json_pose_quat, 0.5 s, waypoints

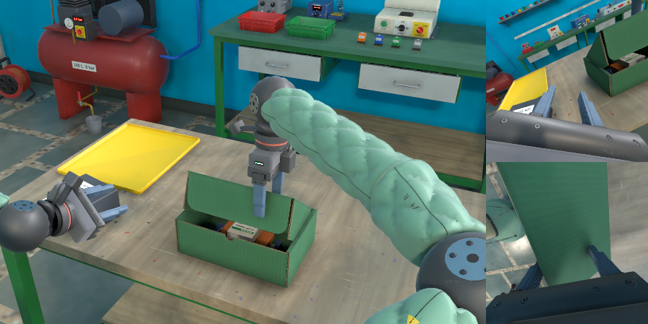R 835 -150 149, -5 0 -100, 100 -1 -5, 80. L 726 145 131, 95 -16 -27, -29 -79 -54, 44. Base. Camera 54 -450 707, 79 36 -49, 42 -91 1
{"right": {"position": [0.835, -0.150, 0.149], "rotation": [0.018, -0.712, -0.702, 0.020], "gripper": 0.080}, "left": {"position": [0.726, 0.145, 0.131], "rotation": [0.128, -0.739, 0.296, -0.592], "gripper": 0.044}, "base": [0.000, 0.000, 0.000]}

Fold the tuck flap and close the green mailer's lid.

{"right": {"position": [0.825, -0.150, 0.119], "rotation": [-0.070, -0.709, -0.699, -0.068]}, "left": {"position": [0.681, 0.269, 0.140], "rotation": [0.262, -0.619, 0.582, -0.458]}, "base": [0.000, 0.000, 0.001]}
